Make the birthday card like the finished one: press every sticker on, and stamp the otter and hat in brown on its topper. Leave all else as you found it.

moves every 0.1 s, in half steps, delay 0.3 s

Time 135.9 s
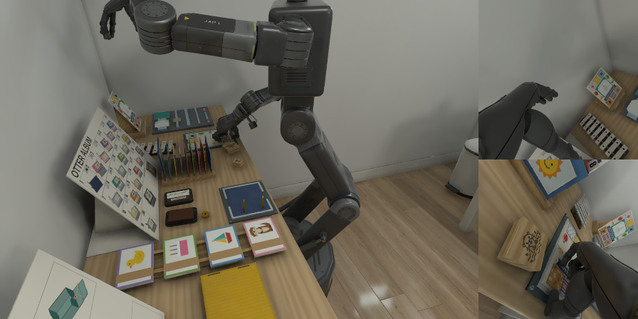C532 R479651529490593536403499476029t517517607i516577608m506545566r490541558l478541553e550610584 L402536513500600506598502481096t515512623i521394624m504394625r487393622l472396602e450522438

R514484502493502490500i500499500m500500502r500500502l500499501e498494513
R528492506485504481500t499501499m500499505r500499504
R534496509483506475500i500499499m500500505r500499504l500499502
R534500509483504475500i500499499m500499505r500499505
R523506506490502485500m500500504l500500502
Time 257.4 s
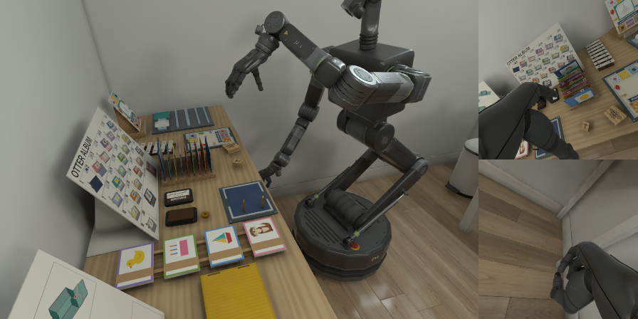C532 R523760577500600500401500511000t517539608i518562608m507544568r490541560l478541554e590660616 L502580487496600504594502535096t515512623i521394624m504394625r487393622l472396602e576567441

R446490508496490518500
R433486506494486523500
R425480503492482527500
R427476495489478526500
R441478486488476520500
R460482476486474512500
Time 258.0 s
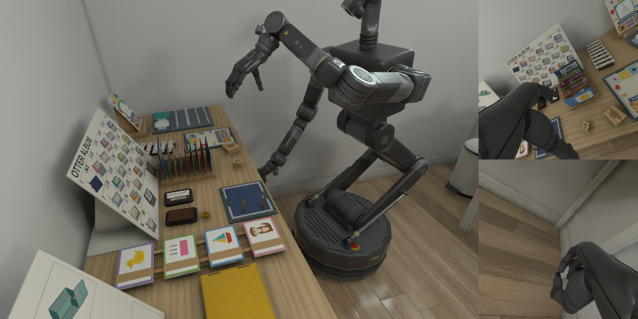C532 R510758578486599496401486503000t517539608i518562608m507544568r490541560l478541554e586660614 L502580487497600504594502535096t515512623i521394624m504394625r487393622l472396602e576567441

R494492463485472497500
R522500455485472485500
R541506449486472478500
R548506450487474475500
R552506453489474474500e495498503
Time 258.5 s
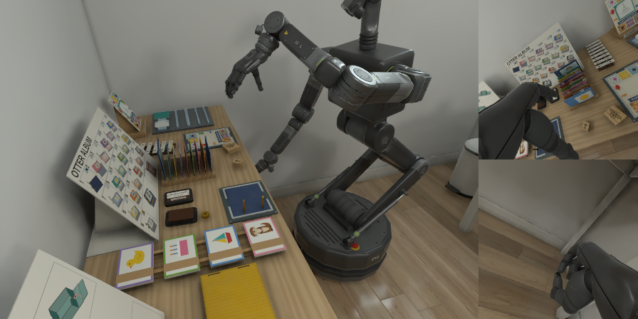C532 R501755572481596480404478484000t517539608i518562608m507544568r490541560l478541554e580659614 L502580487497600504594502535096t515512623i521394624m504394625r487393622l472396602e576567441

R555504458491474473500e503502496
R559502462492476472500
R559494462492476472500
R557486459494476471500
R555474453493476470500 L502498499
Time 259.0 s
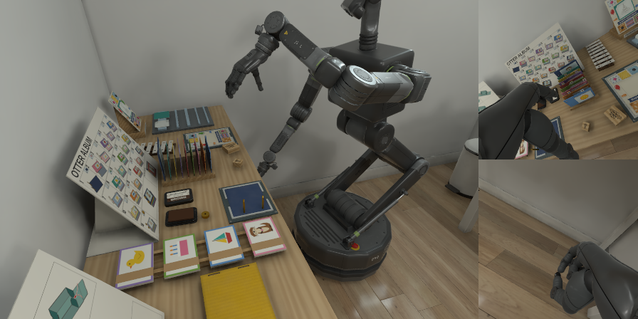C532 R514757560508595469407496464000t517539608i518562608m507544568r490541560l478541554e579659614 L502580487497600504594502535096t515512623i521394624m504394625r487393622l472396602e576567441

R550456445496480471500
R544438437500484473500
R533422433502490478500i501496498r500500501
R527414430506494486500
R519406436508500494500t500504498m500500499r500501500
